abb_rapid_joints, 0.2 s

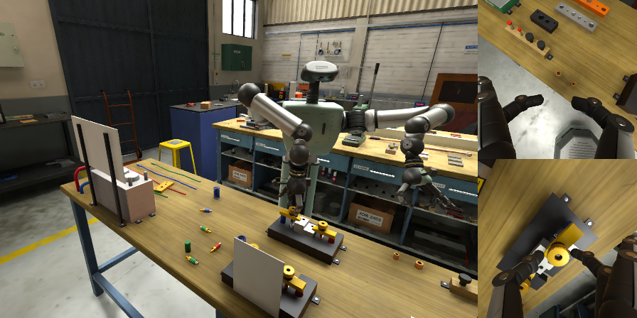R joints 120 17 -127 97 -59 24 -29, 553 -105 123, 1 0 -100, -96 -27 -1, 43, tips 0 -31 145, 23 100 131, 0 29 147, -23 103 129. L joints 123 65 -119 120 -65 -16 -126, 587 334 189, 57 2 -82, 4 -100 0, 39, tips 0 30 129, 23 -101 131, 0 -28 131, -23 -103 129. Torso joints 717. Base. Camera 1435 -231 655, -93 -11 -35, -12 99 2
T_ROB_R: MoveAbsJ [120.1,17.1,-127.5,97.0,-58.9,24.4,-28.6], vmax, fine, tool0;
T_ROB_R: g_MoveTo 42.6;
T_ROB_R: Set_thumb [0.0,-30.9,145.1];
T_ROB_R: Set_index [23.0,100.4,131.2];
T_ROB_R: Set_middle [0.0,29.4,146.6];
T_ROB_R: Set_ring [-23.0,102.8,129.0];
T_ROB_L: MoveAbsJ [123.0,64.8,-118.7,120.1,-64.6,-16.2,-126.1], vmax, fine, tool0;
T_ROB_L: g_MoveTo 39.4;
T_ROB_L: Set_thumb [0.0,29.5,128.9];
T_ROB_L: Set_index [23.0,-100.7,130.9];
T_ROB_L: Set_middle [0.0,-27.6,130.9];
T_ROB_L: Set_ring [-23.0,-102.6,128.9];
Set_torso [717.0];
Set_base [0.0,0.0,0.0];

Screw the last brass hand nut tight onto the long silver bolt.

T_ROB_R: MoveAbsJ [120.1,17.1,-127.4,97.2,-59.0,24.2,-55.5], vmax, fine, tool0;
T_ROB_R: Set_thumb [0.0,-30.8,145.2];
T_ROB_R: Set_index [23.0,103.4,128.2];
T_ROB_R: Set_middle [0.0,30.1,146.5];
T_ROB_R: Set_ring [-23.0,102.3,129.4];
T_ROB_L: MoveAbsJ [122.9,64.8,-118.8,120.1,-64.6,-16.2,-126.1], vmax, fine, tool0;
T_ROB_L: g_MoveTo 39.9;
T_ROB_L: Set_thumb [0.0,30.3,129.1];
T_ROB_L: Set_index [23.0,-103.4,128.4];
T_ROB_L: Set_middle [0.0,-27.2,130.7];
T_ROB_L: Set_ring [-23.0,-102.7,128.8];
Set_base [-0.1,0.0,0.0];
